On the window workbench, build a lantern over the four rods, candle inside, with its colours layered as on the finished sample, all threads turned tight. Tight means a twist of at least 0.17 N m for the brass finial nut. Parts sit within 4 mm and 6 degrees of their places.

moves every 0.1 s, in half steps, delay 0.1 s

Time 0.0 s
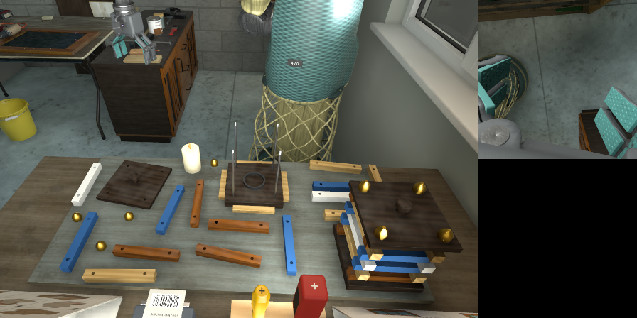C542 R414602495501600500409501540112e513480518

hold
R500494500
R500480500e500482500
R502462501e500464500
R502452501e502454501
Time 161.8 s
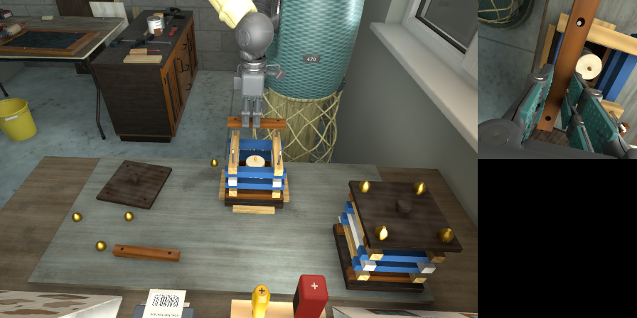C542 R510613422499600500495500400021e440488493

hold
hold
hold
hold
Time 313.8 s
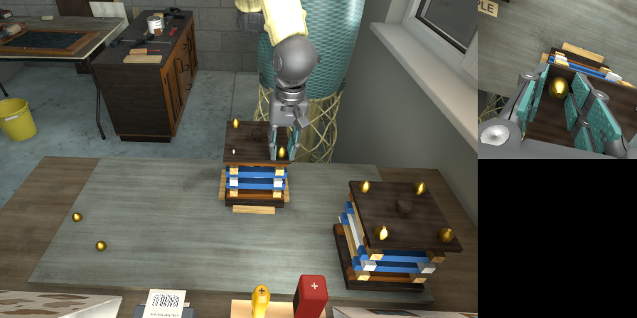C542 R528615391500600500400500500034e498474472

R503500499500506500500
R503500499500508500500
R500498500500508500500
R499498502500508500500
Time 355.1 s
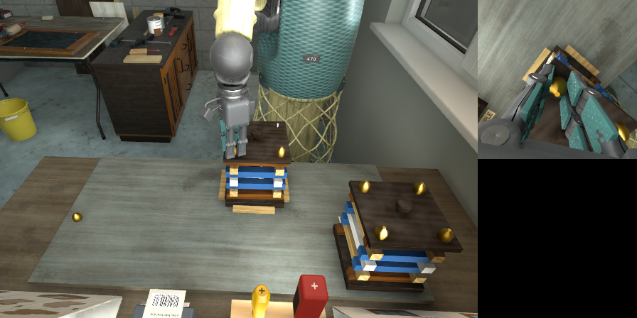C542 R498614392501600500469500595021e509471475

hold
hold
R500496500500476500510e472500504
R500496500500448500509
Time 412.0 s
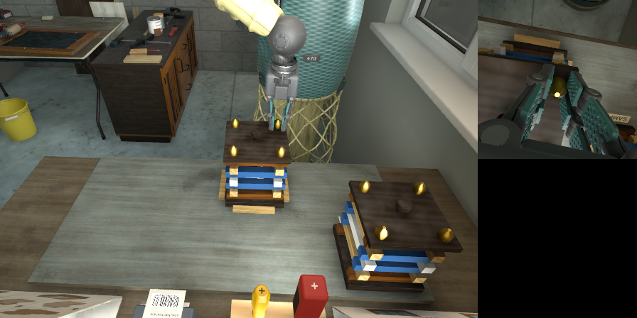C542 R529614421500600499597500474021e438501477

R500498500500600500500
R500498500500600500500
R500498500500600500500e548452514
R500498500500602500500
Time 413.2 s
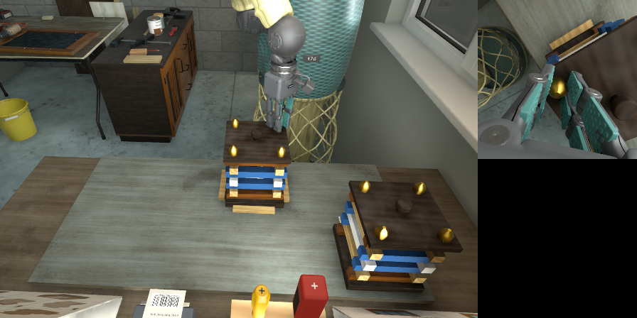C542 R529614421501600500419501442021e476471486

R500498500499580502500
R500498500500562500500
R500498500500534500500
hold
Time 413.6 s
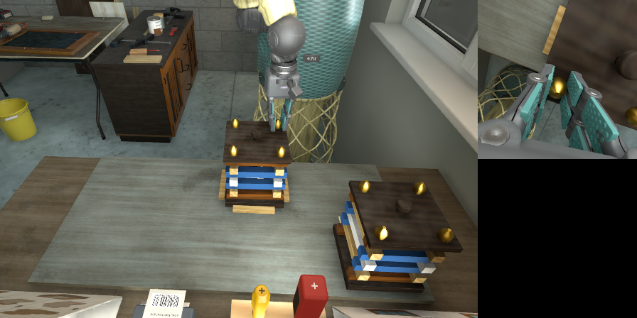C542 R529615421501600499400501499021e491465488

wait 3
R500496500
hold
hold
R500494500499478502510
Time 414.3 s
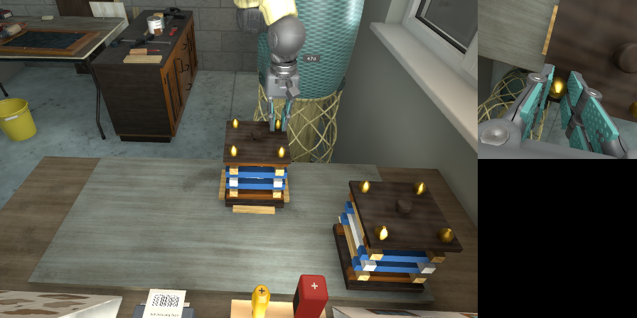C542 R529615421501600499400501503021e492464489

R500496500501452503509
R502496501502426501500
R502500501500408500500
R500502500500400500500e405542485
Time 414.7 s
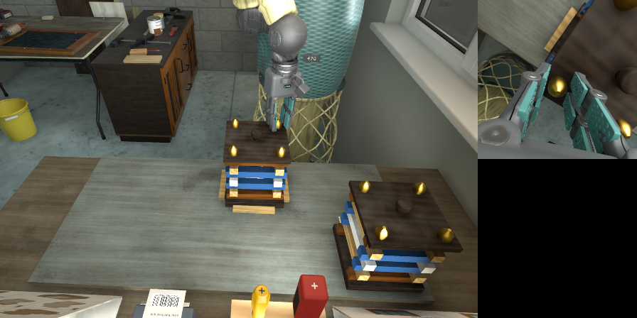C542 R529614421500600500404500471030e485467488

R499502502500398500500
R500500500500400500500
R502500501500400500500
R502500501500400500500e424554483
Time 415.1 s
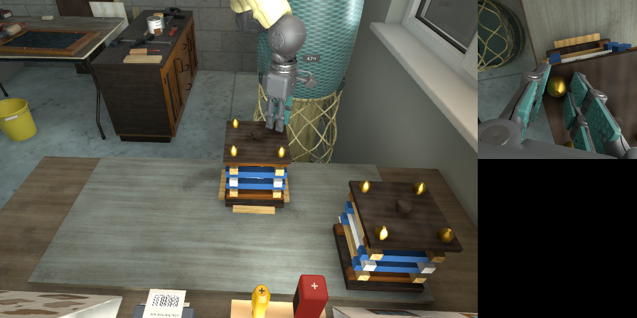C542 R529614421500600499451499413030e466476484

R502502501500400500500
R500502500500400500500
R502500501500400500500e444552484
R502498501500400500500
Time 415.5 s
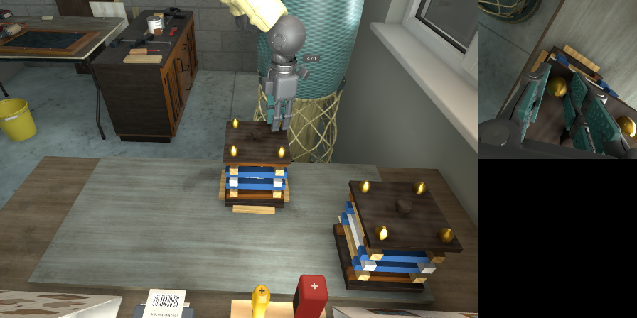C542 R529614421501600499524499403030e451487481

R502500501500400500500e452552486
R502502501500398500500
R500502500499398502500
R500500500499400502500e464546489
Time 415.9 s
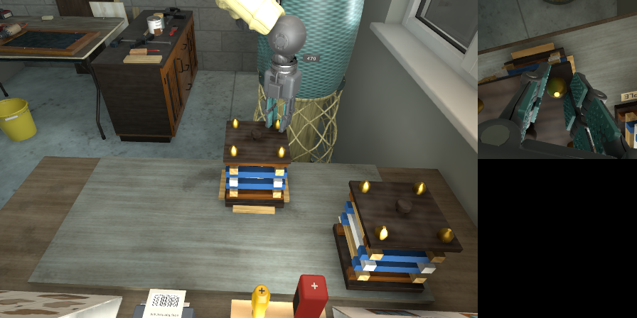C542 R529614421500600500589499454030e440498478

R502500501500400500500
R502500501500400500500
R500500500500402500500e475538491
R503500499500418500500
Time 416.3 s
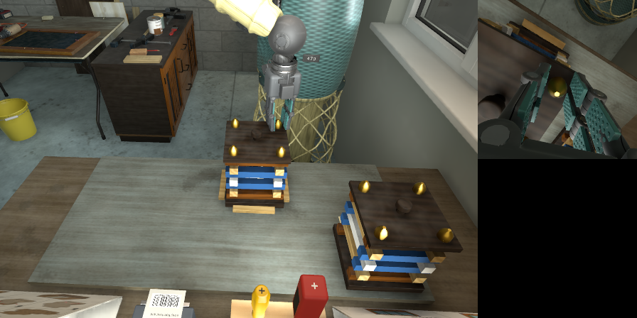C542 R529614421500600499596500528030e434507475

R502500501500442500470
R500500500500492500500
R502500501500540500500e508490503
R503498502500564500500
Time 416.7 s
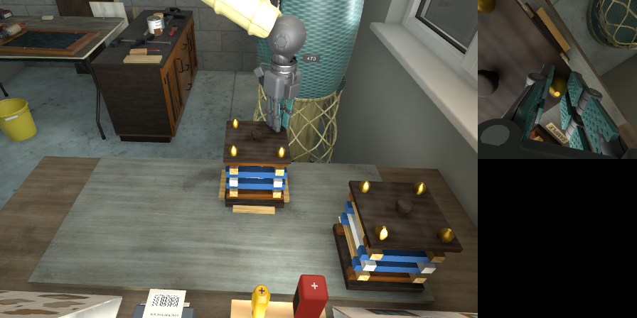C542 R529614421500600499586500551021e431511474

R502498501500564500500
R502500501500500500500
hold
hold
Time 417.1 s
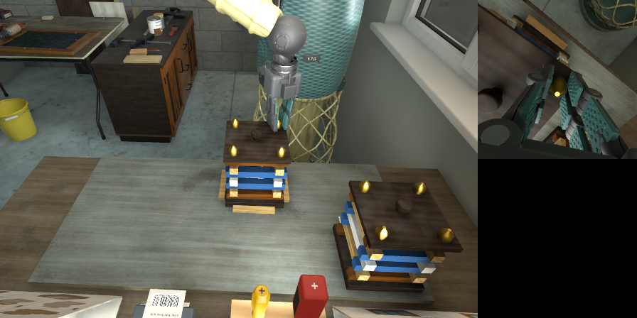C542 R529614421500600499594501534021e433508475

hold
hold
R502498501500496500510
R502498501500470500509e490516496
R502500501500444500500
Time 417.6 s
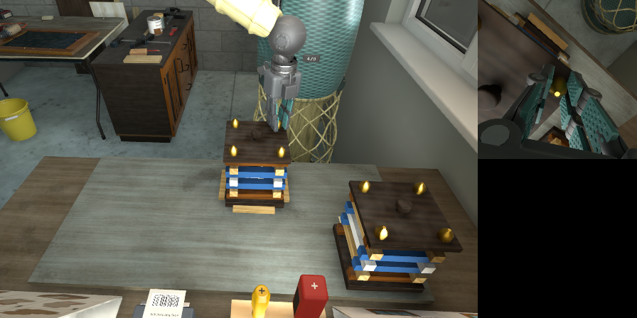C542 R529614421500600499593500536021e433509475

R500500500500432500500
R500500500500438500470
R503500499500476500500e493512496
R502500501500514500500
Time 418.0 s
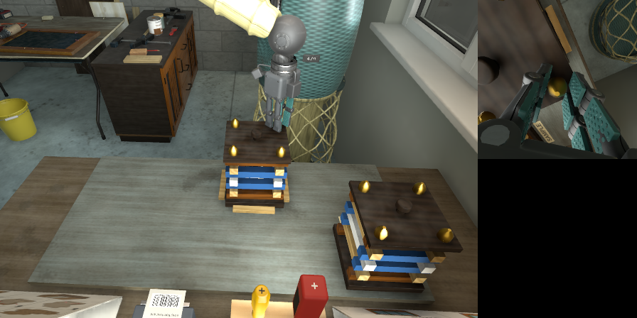C542 R529614421500600499572501569027e430513474

R502500501500532500500
R502500501500538500500
R502500501500538500500
R502500501500536500500e506492501
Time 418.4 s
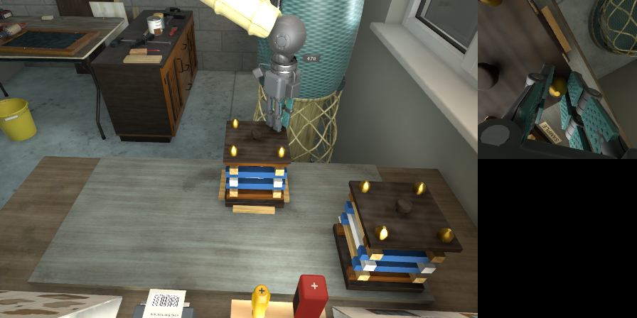C542 R529614421500600499580501560021e431512474

R502500501500528500500
R502500501500520500500
R502500501500498500500
hold
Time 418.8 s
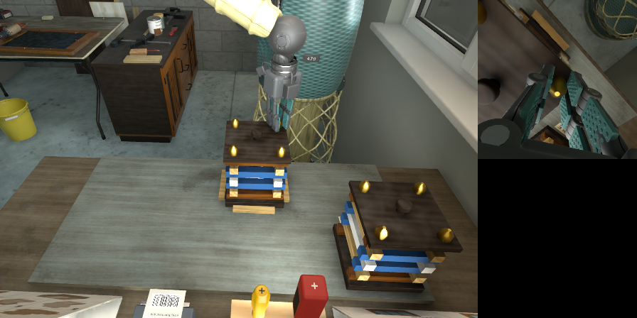C542 R529614421500600499590501543021e432510475

hold
hold
hold
R502500501500500500515
hold
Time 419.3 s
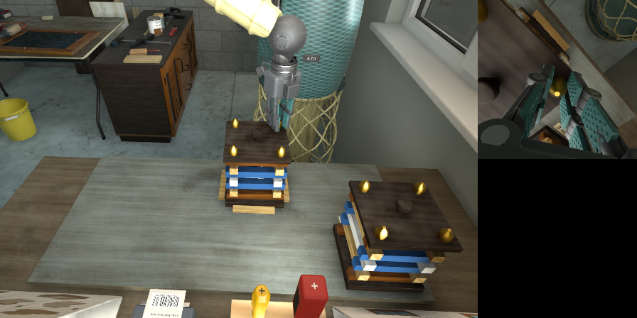C542 R529614421500600499589501545021e432510475

hold
hold
R500498500500500500514
R500480500
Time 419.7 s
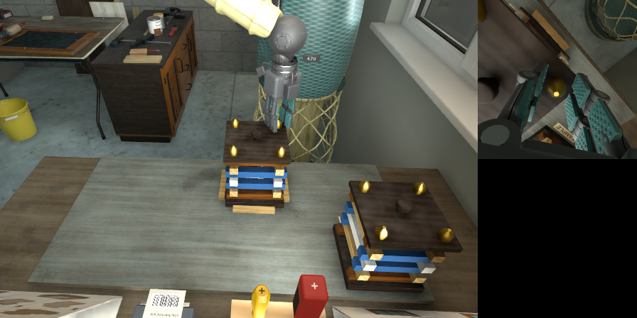C542 R529614421500600499589501545036e432510475

R500458500
R500436507
R500424519e488480538
R500420531e484480544
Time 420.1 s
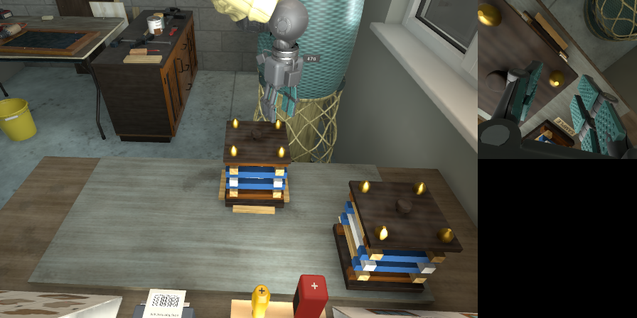C542 R529604422500600499589501545050e431507479

R497422538e484478549
R497430543e484478549
R496440545e484482544
R497452538e488488535
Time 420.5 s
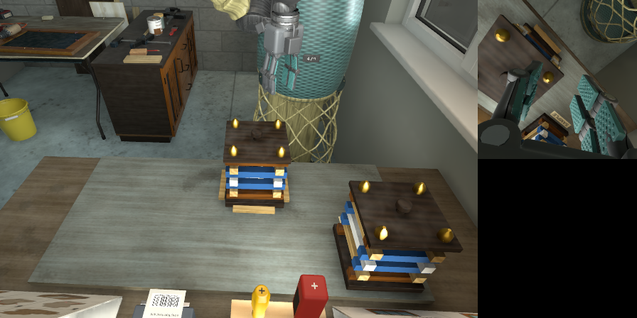C542 R528589429500600498589501545050e428503489

R498464529
R499482516
hold
R503500499
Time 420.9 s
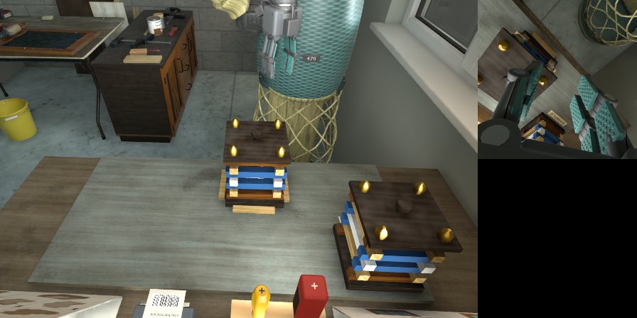C542 R527581436500600498589501546050e425501495

hold
hold
hold
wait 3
R500508477500510500492
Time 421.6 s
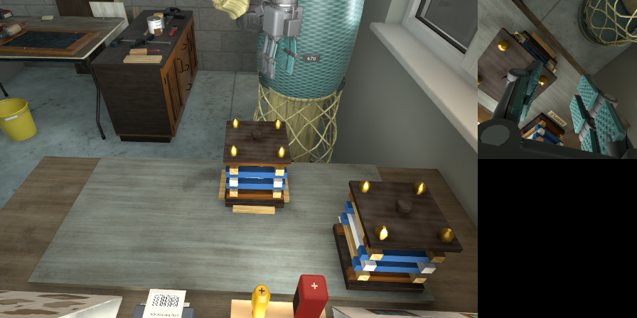C542 R527582436500600499589501545050e425501495

R500516451500522500500
R501522434500530500500
R502522428500532500500
R502522428500532500500
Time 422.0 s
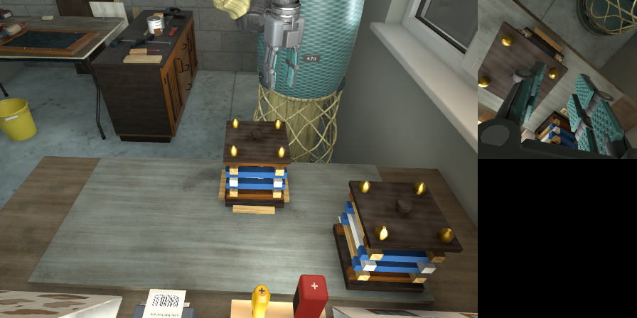C542 R527585425500600499595500530042e429500490

R501522427500534500500e528502459
R501524427498534499500
R501526427498534499500
R500528429497532501500
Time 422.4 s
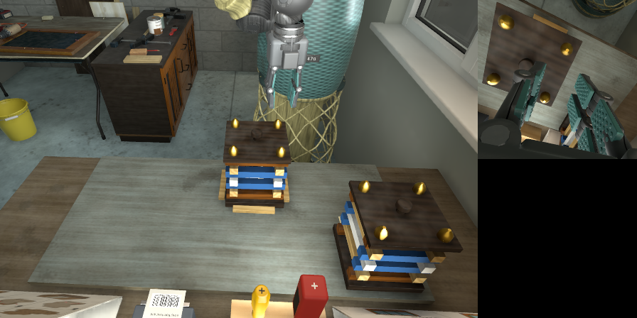C542 R527590409500600500600500505042e436500481

R500532432499532502500
R501536434500534500500
R500542443498532499500e524514461
R501544465498524499500
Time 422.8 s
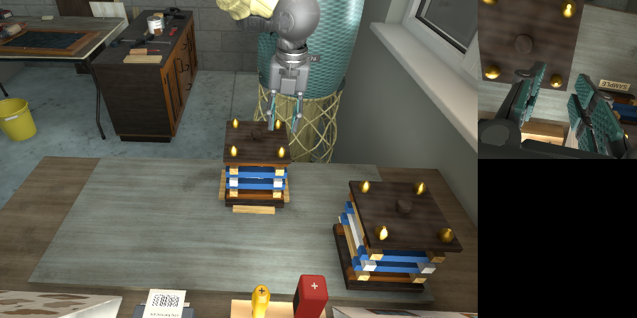C542 R528598394500600500598500480042e444500472

R500538486500514500500
R500522496
R503506499497502501500
R502500501
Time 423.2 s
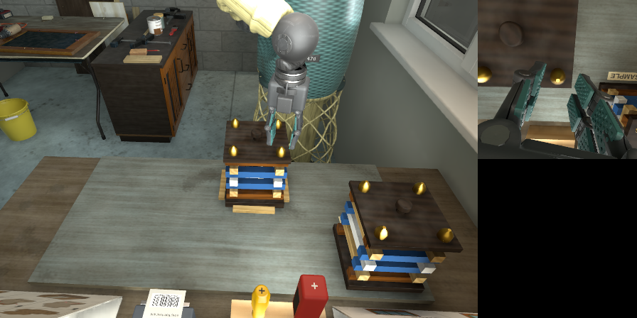C542 R528604391500600500596500471042e446503467

hold
R502502501
R502522501
R502542501
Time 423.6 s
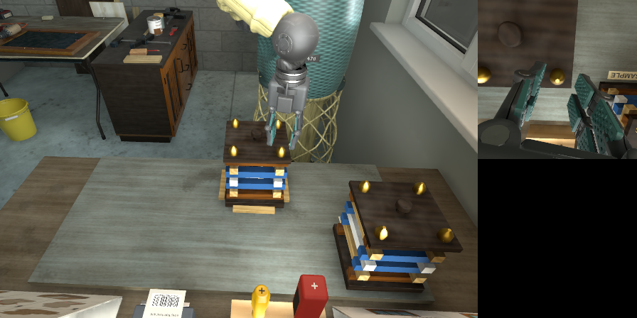C542 R528605391500600499596500471042e447502467

R500544500
R500536500
R502520501500498500500
hold
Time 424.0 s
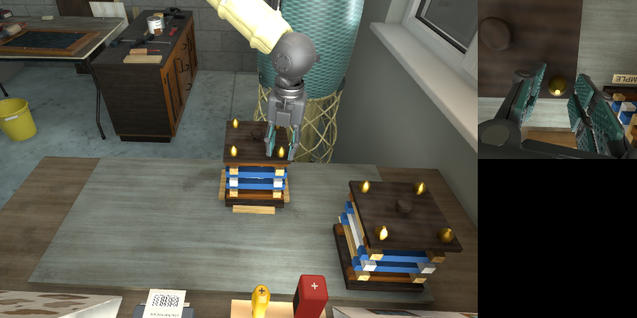C542 R528614391500600500596500471042e448505464

hold
R500498500500500500460
R500500500500500500460
R500500500500500500460e493506500
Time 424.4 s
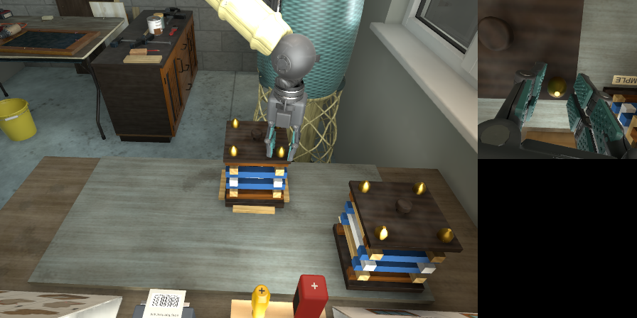C542 R528614391500600500596500472032e448505464

hold
hold
hold
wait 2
R502500501500514500500
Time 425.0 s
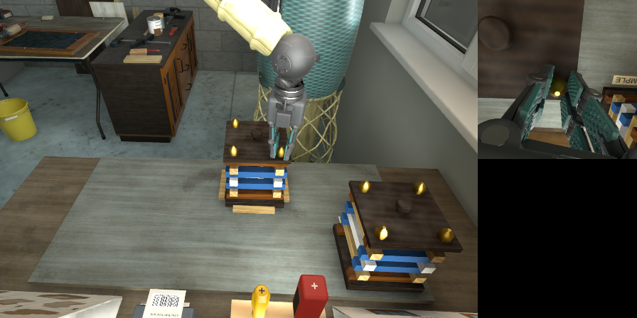C542 R528614391500600500596500472022e447506464

R502500501500528500500
R502500501500534500500
R502500501500490500500
hold
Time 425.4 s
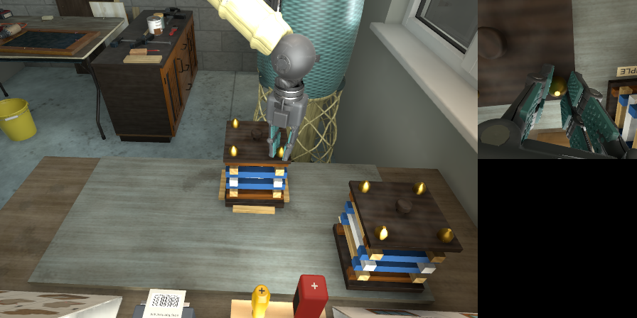C542 R528614391500600500591500459022e449504464

hold
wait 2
R502498501500502500500
R502498501500504500500
R502498501500506500500
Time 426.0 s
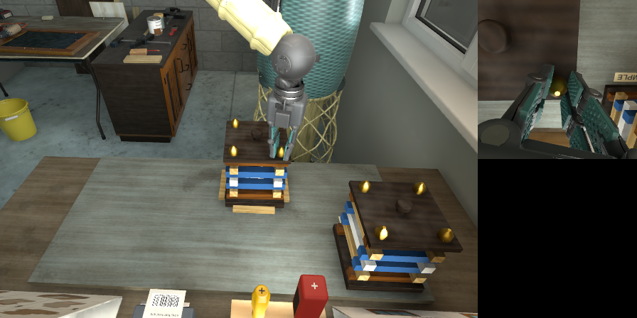C542 R528614391500600500595500467022e448505464

R502500501500500500500
hold
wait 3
R502500501500500500514
hold
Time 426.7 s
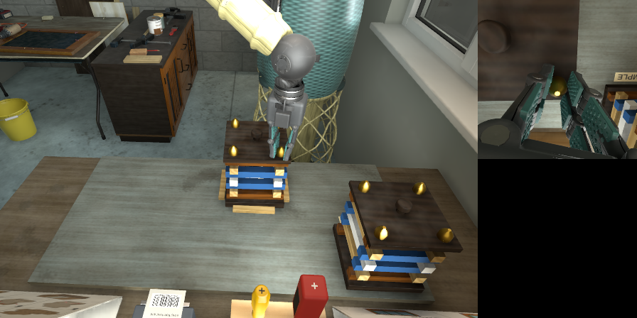C542 R528614391500600500594500467022e448505464

hold
R500498500
R500494500500500500514
R500474500
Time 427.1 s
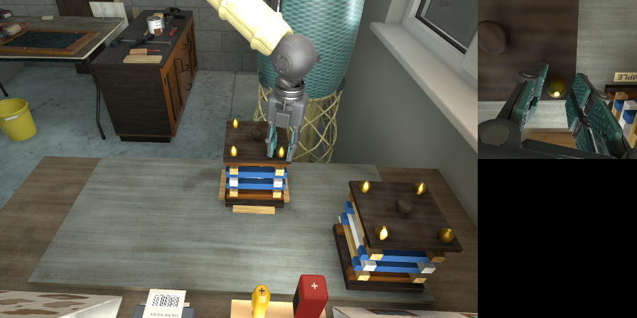C542 R528614391500600500594500467036e448505464

R501452503
R500432512
R501422522e487474536
R499418532
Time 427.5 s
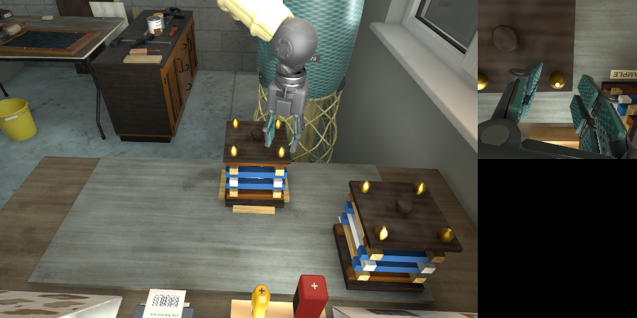C542 R528605392500600500594500467050e447501468

R498424541
R498432544
R498442541
R498458534
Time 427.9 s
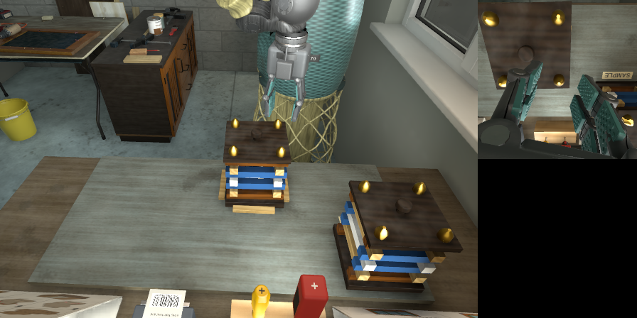C542 R527588400500600499594500467050e444495479

R498470525
R500484514
hold
hold
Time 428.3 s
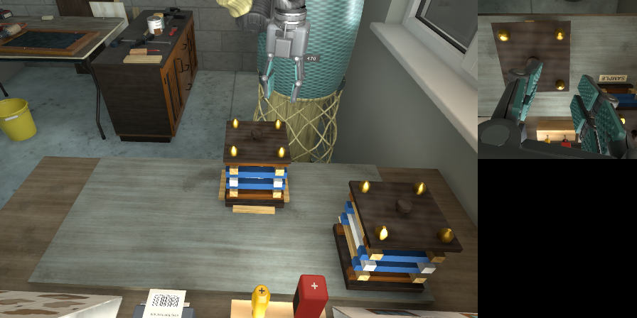C542 R527581406500600499594500467050e442492484

hold
hold
hold
hold
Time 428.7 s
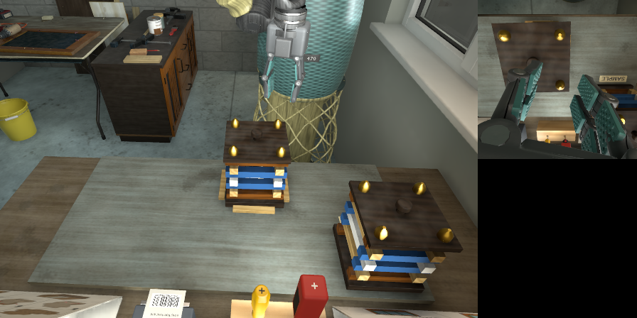C542 R527581406500600500594500467050e442492484

hold
hold
hold
hold
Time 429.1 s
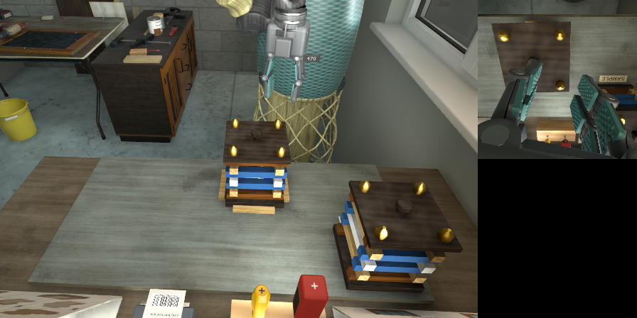C542 R527581406500600500594500467050e442492484

hold
hold
hold
hold
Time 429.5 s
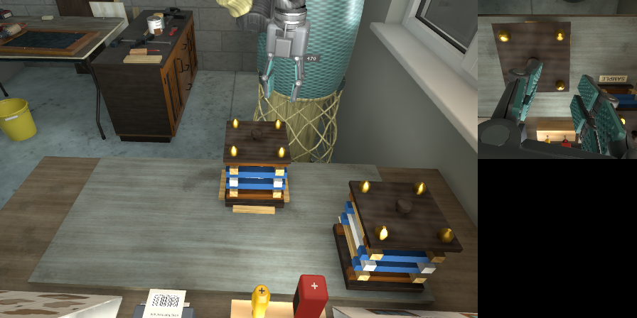C542 R527581406500600500594500467050e442492484

done
